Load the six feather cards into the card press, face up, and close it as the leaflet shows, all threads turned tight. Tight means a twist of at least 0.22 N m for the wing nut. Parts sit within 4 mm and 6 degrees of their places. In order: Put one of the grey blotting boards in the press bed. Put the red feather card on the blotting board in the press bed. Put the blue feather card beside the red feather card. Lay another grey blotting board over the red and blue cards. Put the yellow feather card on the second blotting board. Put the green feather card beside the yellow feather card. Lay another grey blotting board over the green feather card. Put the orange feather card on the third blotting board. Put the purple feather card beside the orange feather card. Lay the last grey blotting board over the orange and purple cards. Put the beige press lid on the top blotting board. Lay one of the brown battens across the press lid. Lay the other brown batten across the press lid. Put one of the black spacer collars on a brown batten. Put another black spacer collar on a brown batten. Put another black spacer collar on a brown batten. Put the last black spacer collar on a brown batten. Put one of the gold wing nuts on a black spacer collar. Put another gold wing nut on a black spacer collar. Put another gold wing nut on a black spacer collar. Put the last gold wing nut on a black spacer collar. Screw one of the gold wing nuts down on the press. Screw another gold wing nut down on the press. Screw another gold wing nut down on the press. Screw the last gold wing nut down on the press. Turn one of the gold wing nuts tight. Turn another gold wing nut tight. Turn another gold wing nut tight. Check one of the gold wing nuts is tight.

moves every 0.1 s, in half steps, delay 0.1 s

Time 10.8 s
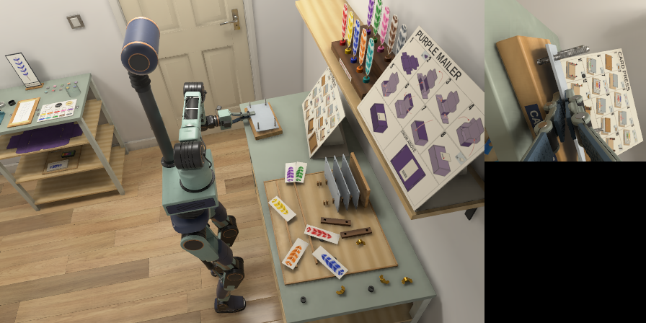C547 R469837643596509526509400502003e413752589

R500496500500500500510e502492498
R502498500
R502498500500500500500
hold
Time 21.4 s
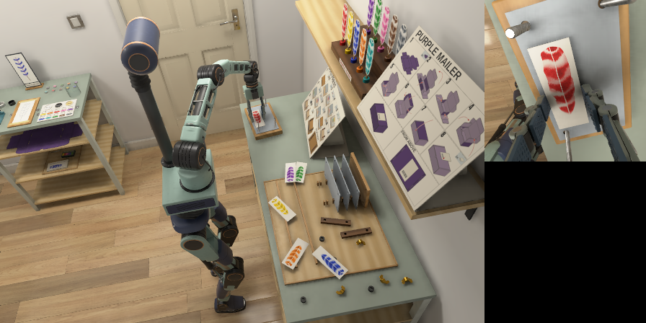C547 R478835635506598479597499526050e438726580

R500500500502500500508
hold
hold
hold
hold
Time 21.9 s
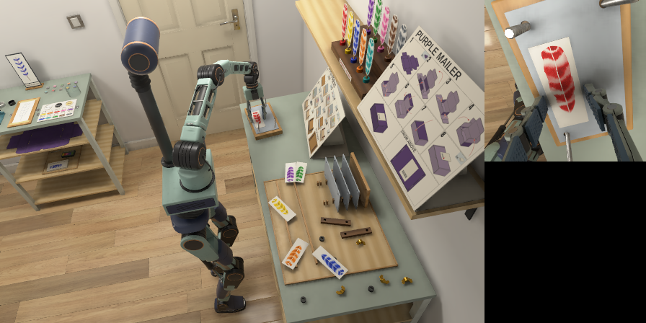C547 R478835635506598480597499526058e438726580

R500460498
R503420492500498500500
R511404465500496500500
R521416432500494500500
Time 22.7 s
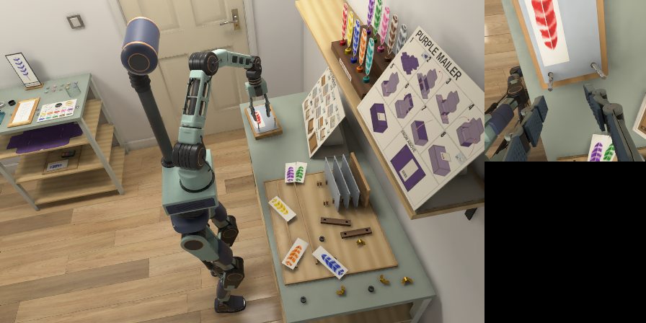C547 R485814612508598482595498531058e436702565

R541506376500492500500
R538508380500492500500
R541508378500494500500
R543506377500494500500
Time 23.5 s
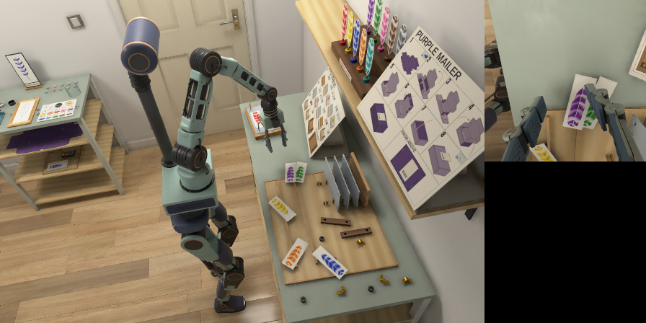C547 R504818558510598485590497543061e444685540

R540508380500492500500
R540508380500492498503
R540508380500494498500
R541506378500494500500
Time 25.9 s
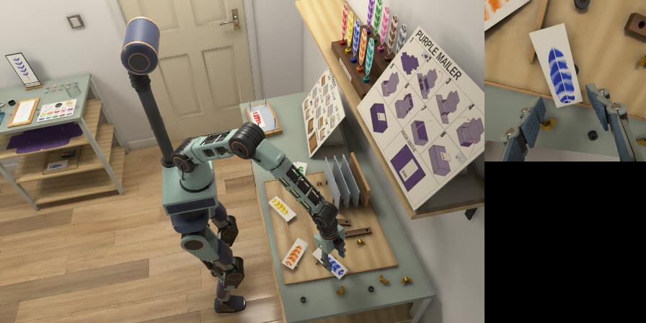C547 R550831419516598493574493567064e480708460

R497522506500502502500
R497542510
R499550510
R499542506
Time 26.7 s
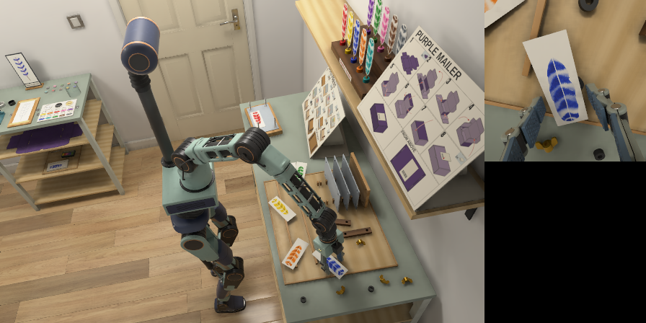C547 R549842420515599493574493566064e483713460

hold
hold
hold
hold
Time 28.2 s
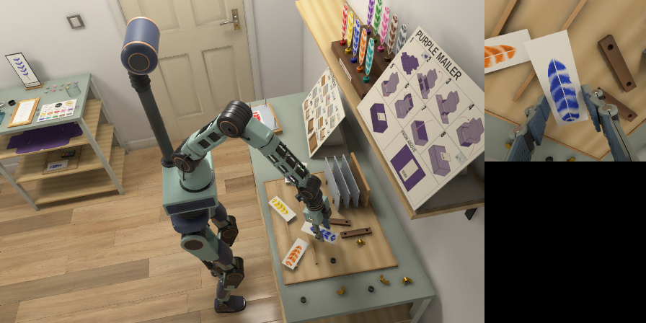C547 R542825450521598497545493589050e471694471

R470490621500460498500
R467492623500460498500
R468492621500460498500
R467492623500458498500
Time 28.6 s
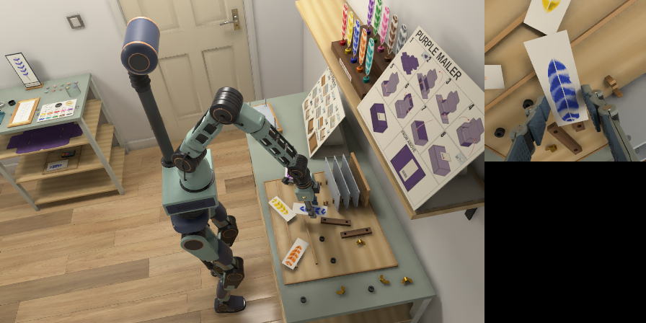C547 R535823476522597503516493598050e466687479

R468492621500460498500
R470494619500460498500
R470492621500460498500
R469492623498460498500
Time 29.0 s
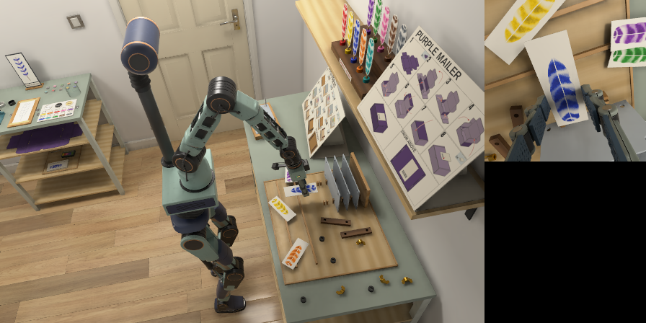C547 R528822503523597509485494599050e462682488

R467492623498460498500
R468494621500460498500
R468492619500460498500e500500528
R468492619500460498500e502502531
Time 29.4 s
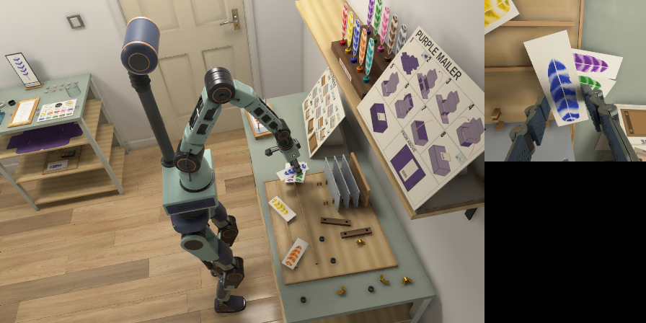C547 R521820530521597514456496590050e460681498

R468492621500460500500
R470492621500460500500
R470492619500460498500
R467492623500458498500
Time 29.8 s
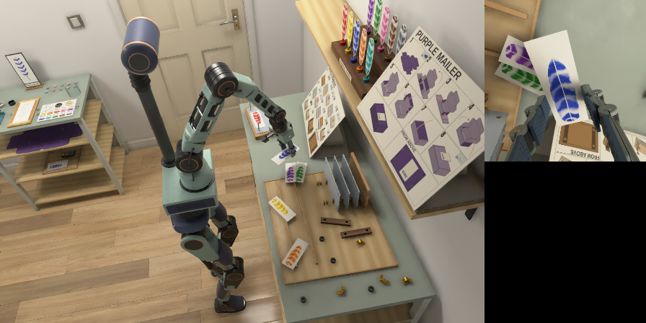C547 R514818557517597519431498572050e461681506

R467492623498458498500
R467492623500460498500
R467492623500460500500
R468492621500460500500
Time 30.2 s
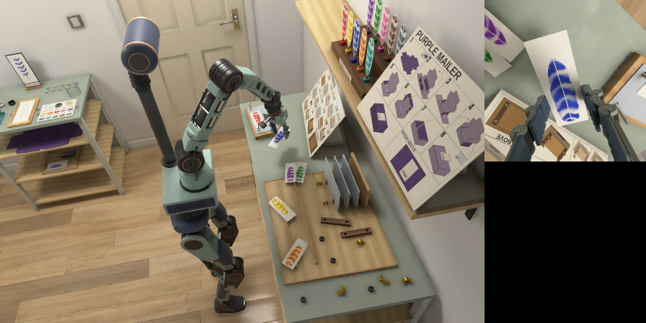C547 R506816584511597522412499548050e463685516

R468492621500460498500
R468492621500460498500
R468494621500460500500
R468498621500460500500
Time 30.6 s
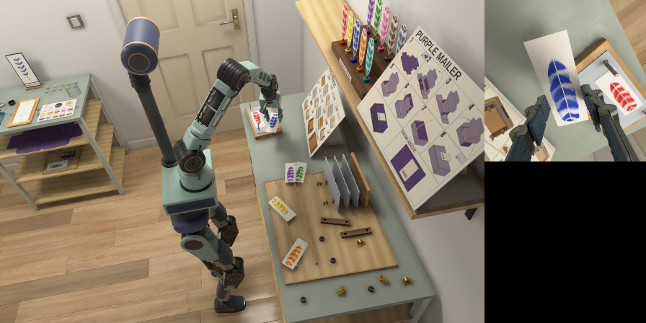C547 R499814611505597523402500519050e468692528

R468502621500460498500
R468510617500460498500
R475540600500462500500
R481568578502466500500
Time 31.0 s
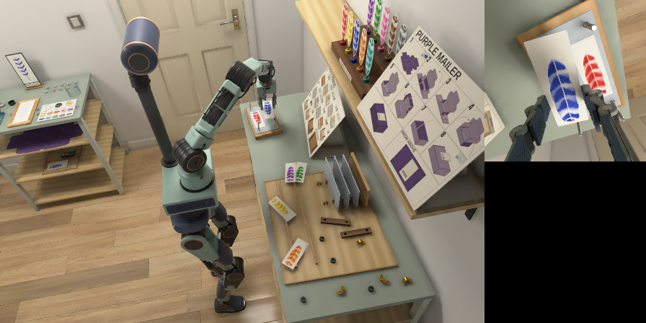C547 R492816637498598522401500488050e473705544

R490576545502480498500
R496566516502494498500
R502538500
R502512498
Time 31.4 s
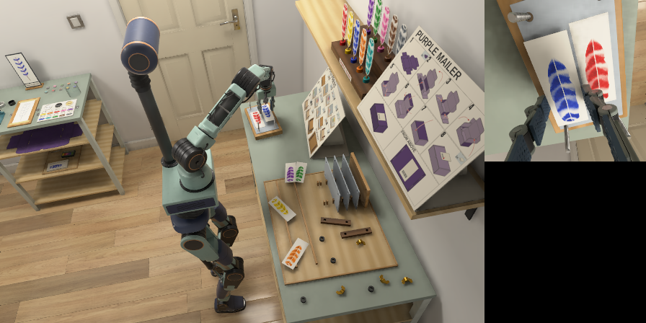C547 R490831645495598521403500475050e476720554

hold
hold
R500512498
R501522496500498498500
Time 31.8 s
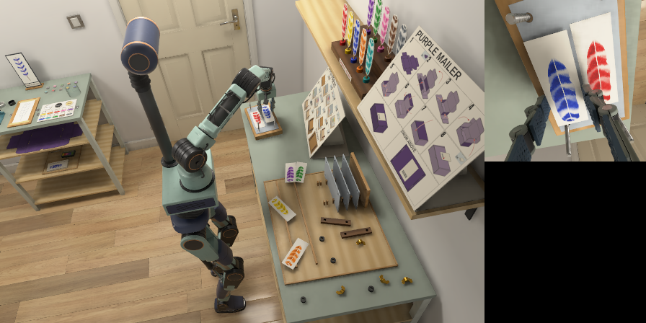C547 R490832645495597522403501476050e476721554

R498518498
R498506500500500500510
R500500498500500500508
hold
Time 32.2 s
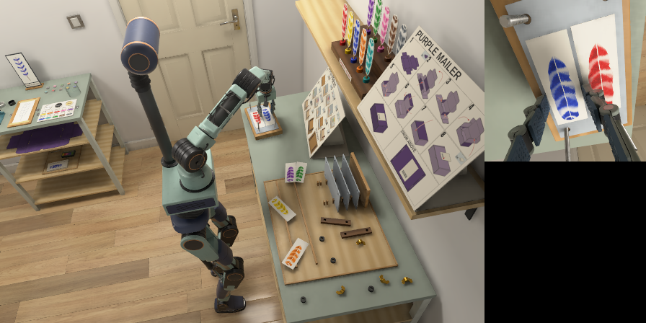C547 R490835644496597522403501475057e476722555

hold
hold
hold
R500460500e500484488
R503422492498500500495e497462475
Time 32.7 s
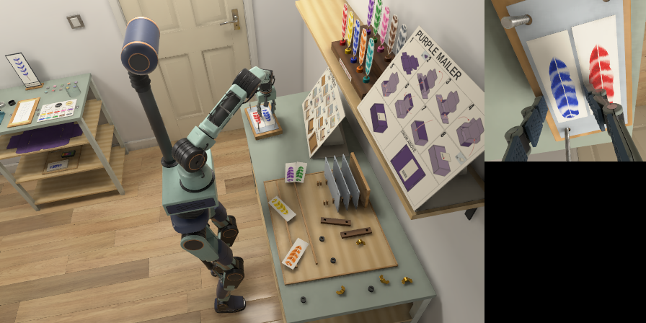C547 R490834644496597522403501475058e476722555

R519410464498502500500
R533424432496502501493
R549454404494502501500
R555480390494502499496
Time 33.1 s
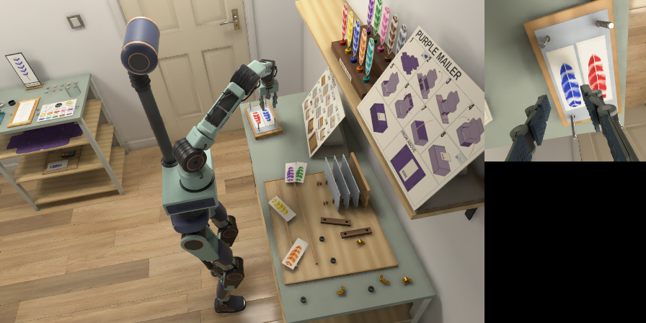C547 R495816634496598520403501476049e477711546

R555492388494502499500
R556492386494504501495
R558492385494504501500
R558492385494502499495
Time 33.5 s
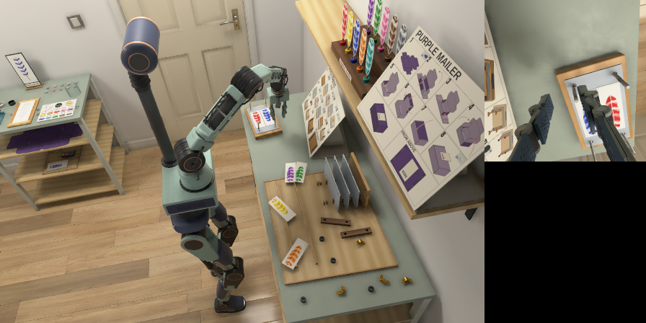C547 R508814609497599517402501478040e479702529

R558492385492502499500
R555492388492502499496
R558492385494502499500
R556490386494502501495
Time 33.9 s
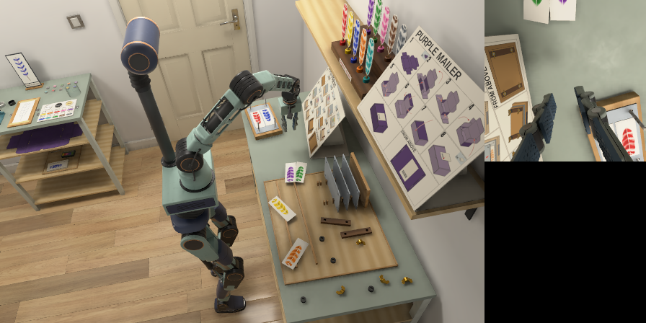C547 R520812584498599512402501480032e480697514

R558490385494504501500
R558492385494504499497e502498442
R558492385494502499500
R558492385494502499500
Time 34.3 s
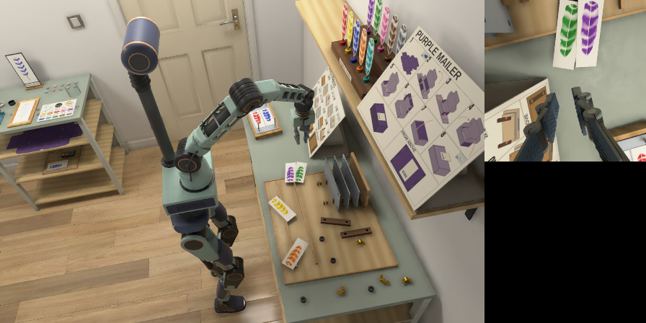C547 R533810558498600509402500482024e480695501

R556492386494502499500
R556492386492504497500
R558492385
R558492387494502499500
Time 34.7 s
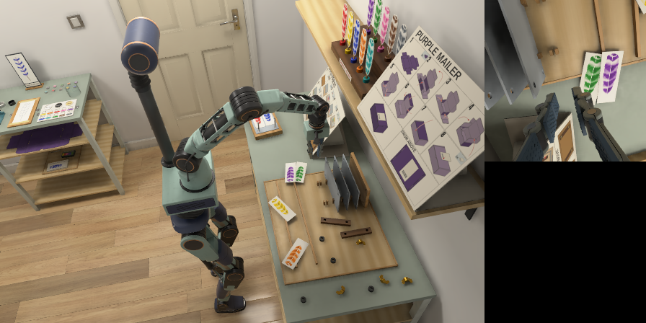C547 R545808533500600505401500484024e479696491

R556492386494504499500
R555490390494504497500
R544492409494502497500
R533496432
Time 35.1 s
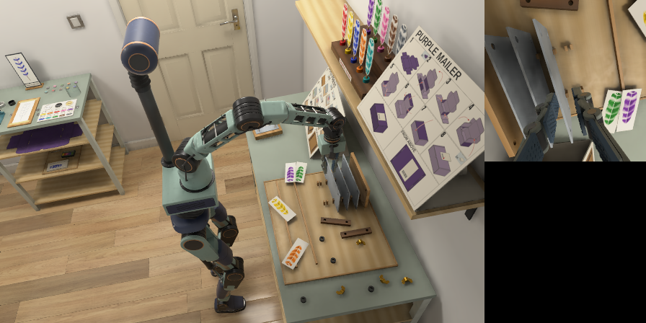C547 R557806508500600501401501486024e481699482

R519498466
hold
R500500502498500500500
R500500502
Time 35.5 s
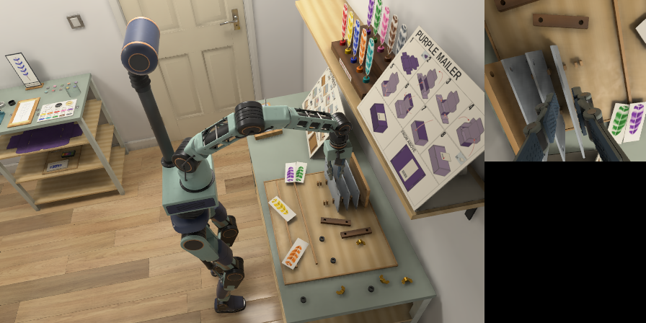C547 R560806502501600500401501486024e482701479

hold
R500504500
R502528500
R502556500e519524492
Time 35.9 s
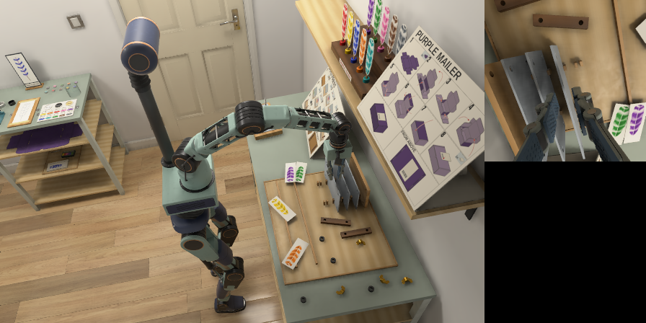C547 R560807502501600499401501486024e482701479

R502564500500502500500e521528493
R502554500
R500532502
hold
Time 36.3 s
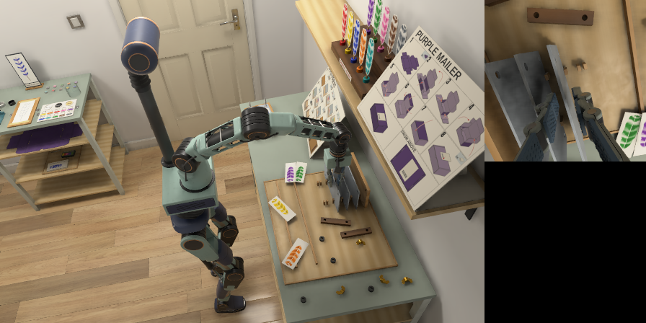C547 R561819502500600499401500487024e487707478

hold
hold
R500500500500500500476
hold
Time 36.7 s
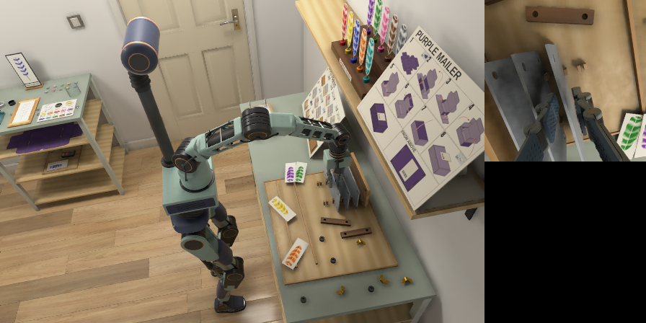C547 R561820502501600499401501487024e487707479

hold
hold
hold
hold
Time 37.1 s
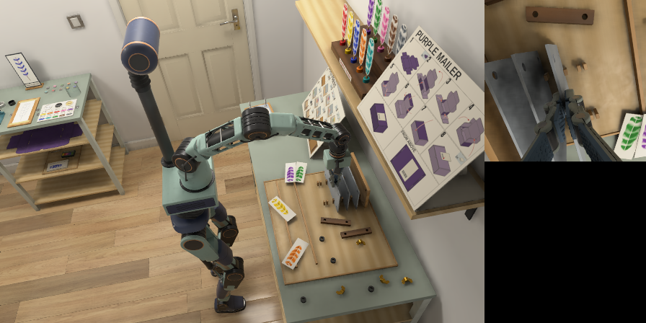C547 R561820502501600499401501487003e487707479

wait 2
R498460500
R486424498500498500500
R446420499500490500500
R408440506500480500500
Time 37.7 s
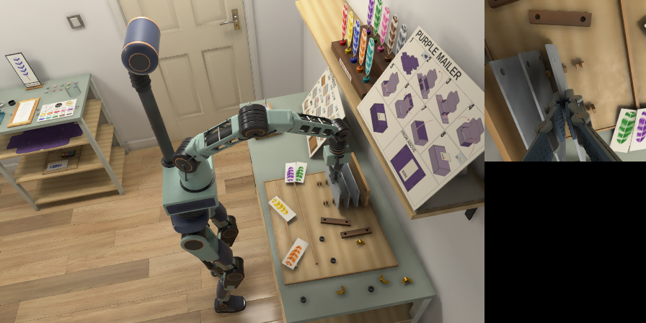C547 R560811502501600499401501486003e484703479

R402452537500460500500
R417458574500442502500
R430472600499434504500
R437484611499430504500
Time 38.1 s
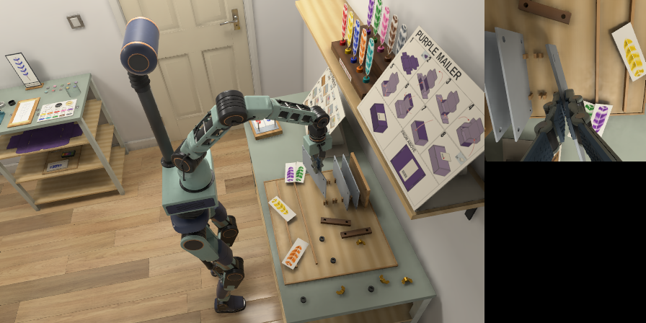C547 R541800510502600499409502459003e468688480

R438490613500430502500e497494522
R441494611500434500500
R438498613501432490500
R438500613503432480500
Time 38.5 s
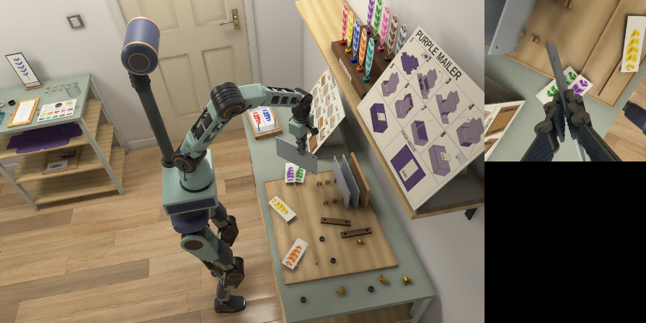C547 R527797534502600499441500419003e466686486

R441498609502434468500
R442500613500432458500
R443500611494434453500
R440498613491436450500
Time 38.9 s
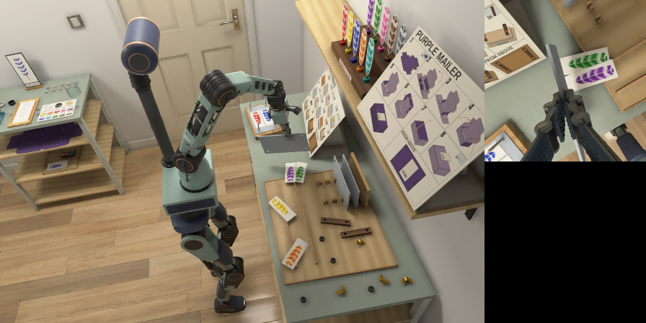C547 R514797559524597504490507401003e457679496

R443498609486440452500e470492575
R443498607482444451500e500510575
R445498610477446448500
R444496614471446446500
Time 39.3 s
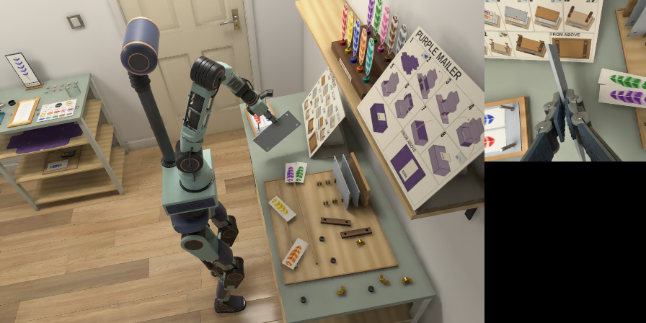C547 R501797583555583512535491407003e450677513

R442496615467452445500
R440498613463456445500
R440506613459460442500
R441516611455464442500
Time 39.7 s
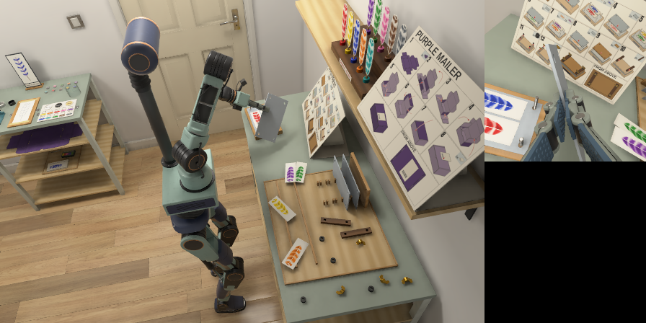C547 R489797608579558519553449432003e455690541

R441532607453470441500e444618646
R444546599451476441500e430634632
R452568586450482439500e416652616
R460584571449486441500e401658594
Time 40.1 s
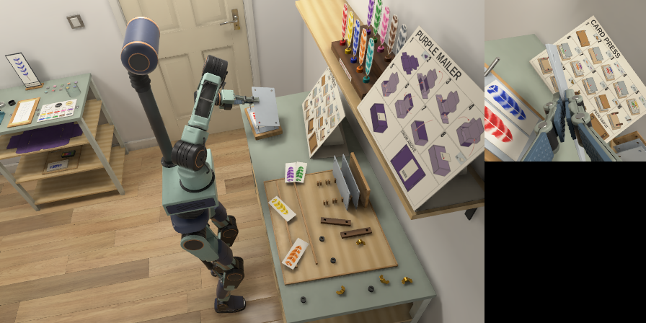C547 R476804632594527522533411468003e443715573

R474582547459492456500e409630560
R487568524475496474500e439592530
R499540506489498490500
R502516500496498497500
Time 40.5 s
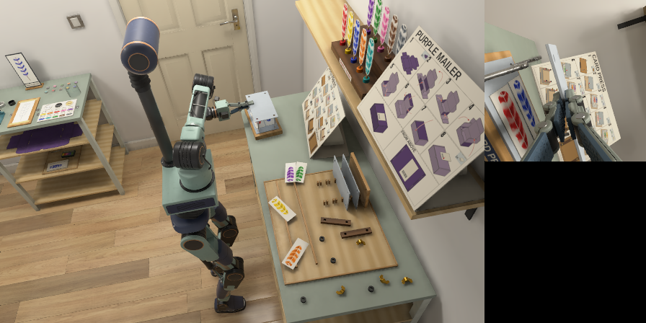C547 R469820643597500524500400498003e424745588

hold
hold
R500504500
R500508500500500500500
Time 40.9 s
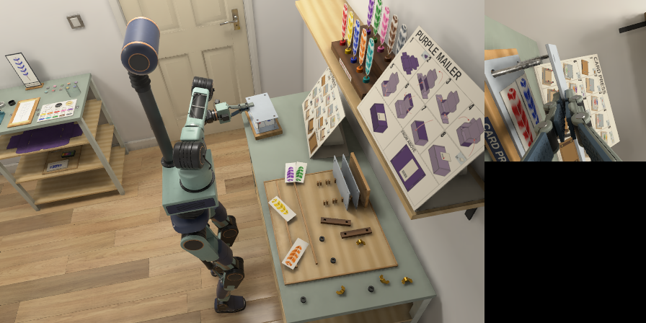C547 R469822643597499525499400499003e423746588

R498510500500498500500
R500510500
R500508500
R500506500
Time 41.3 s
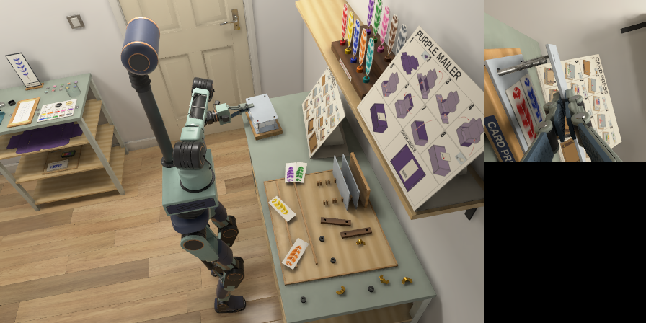C547 R469824643597499526499400499003e423748588

R500506500
R500508500
R500508500
R500508500
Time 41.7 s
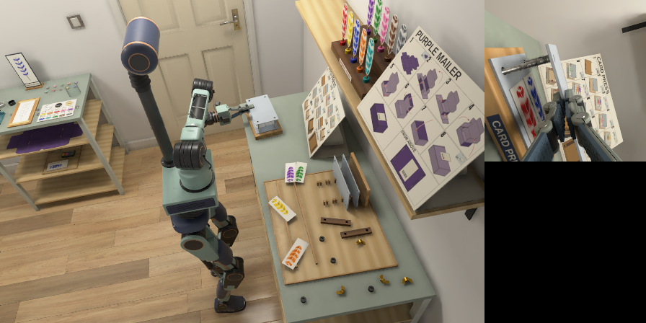C547 R469826643597499526499400499003e423749588

hold
R500502500
hold
hold
R500518500497500506500
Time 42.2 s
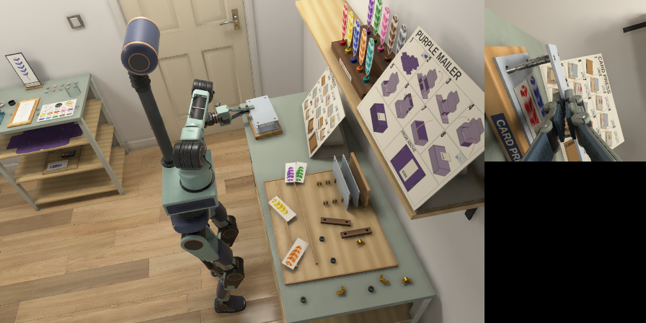C547 R469827643597499526499400499003e423750589

R500538500496500512500
R500542500496500514500
R500538500496500512500
R500522500499500508500
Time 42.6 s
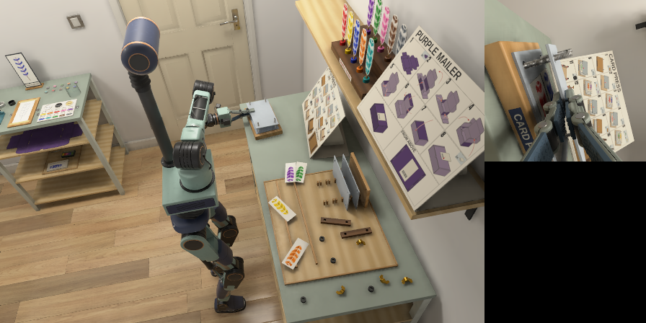C547 R469833643596506526506400501003e424752589

R500506500499500504510
R502496500500500500503
R502492500500500500507
Re508498499
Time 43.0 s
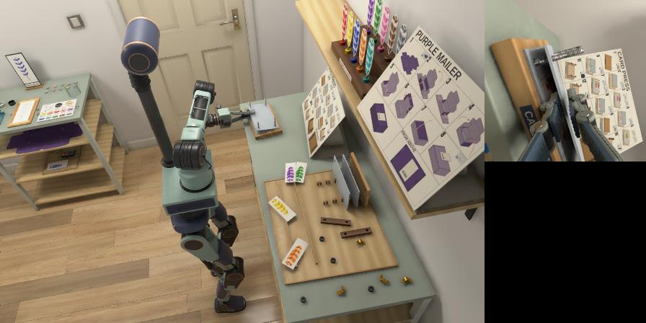C547 R469835643596510525510400502014e424752589

hold
hold
hold
hold
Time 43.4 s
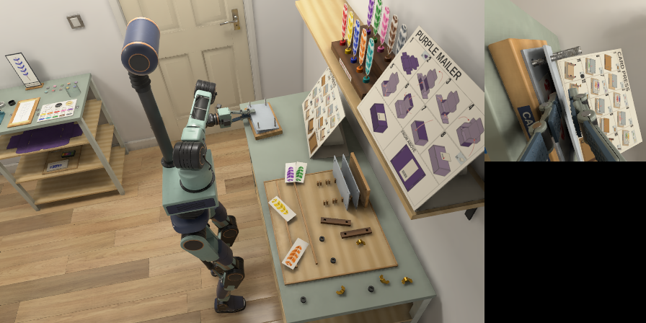C547 R469835643596510525510401502014e425752588

hold
R481498493
R461496489
R451494487
R455494488
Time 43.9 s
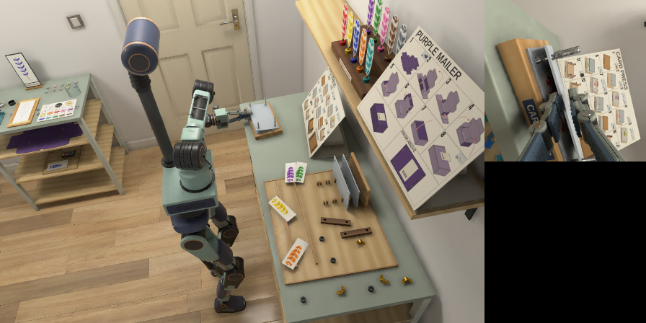C547 R464834642596510526510401502014e423751589

R473496494
R492498499
hold
hold
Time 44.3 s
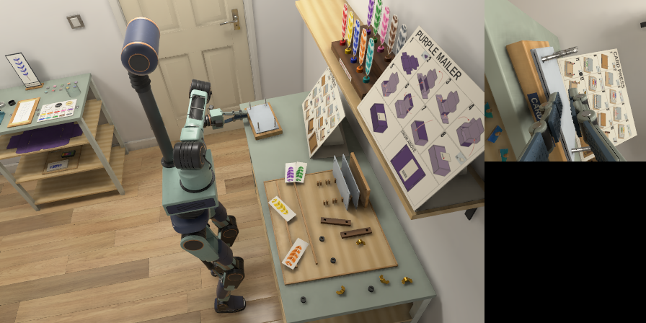C547 R459834641596510526510401502014e420751589

R513488465497498510505e531456492
R527472431495496522512e561408480
R539460408491492535500e587364455
R540460398488490547507e599344426
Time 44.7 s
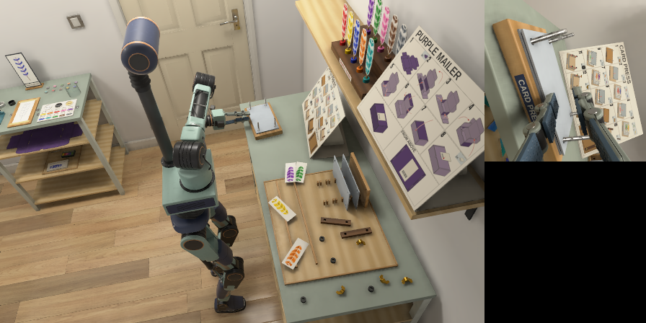C547 R463830631594521528521402505026e426741587

R543460391487492553500e599336394
R543462389487492553508e589344367
R542466385487492555500e572350338
R539470386491496555505e544366324
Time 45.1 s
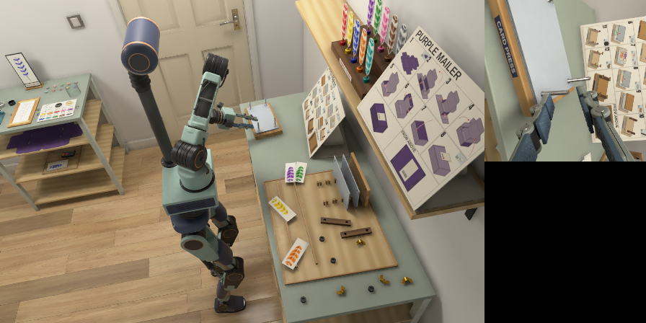C547 R472822608576557531555418517039e447707565

R533480402511520556500e519400341
R525488419533548557503
R521494432541566556500
R520498438539572554504
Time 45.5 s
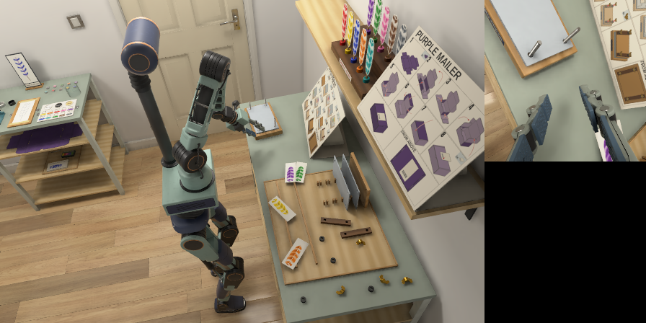C547 R479817587552580529585448491046e453684531

R520502440533576553500
R520504440529578552503
R517504446524572546500
R515506450519568541500e499492462
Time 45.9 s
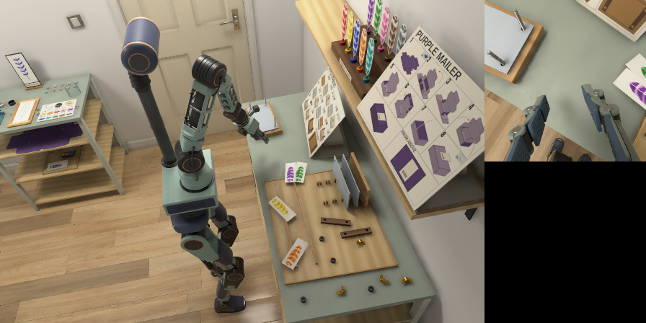C547 R483818574534590526575491435053e450678515

R512506453515564538503e521502452
R512506455511562538500e538510441
R510506455507562535504e547518432
R508508453505568537500e550524426
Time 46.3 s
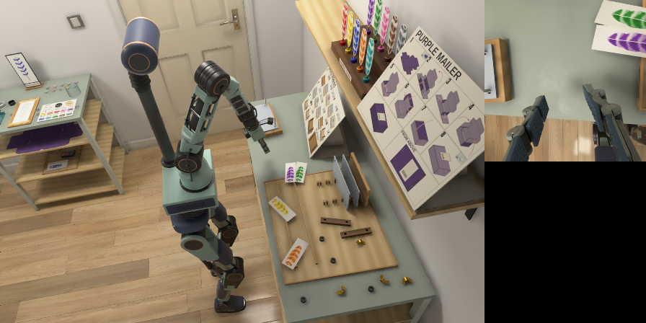C547 R486819564519595524535516408057e454678504

R511508445504578543503e547528424
R512510439503588541500e529522437
R510510437502594533500e503506464
R511510435501596524500e486494482
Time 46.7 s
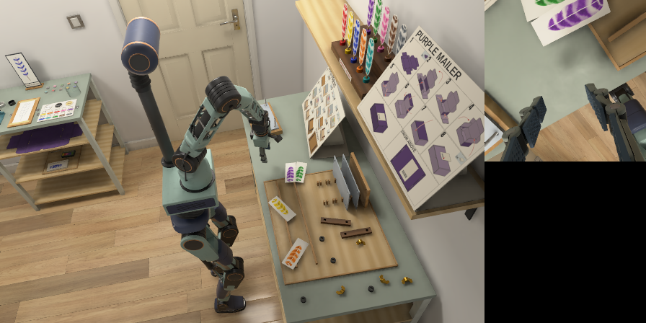C547 R489821551503598521469520407063e463683489

R514512429501598522500e480490487
R515516415500570514500e484498472
R520520394499530506503e487506444
R522522380e490514426
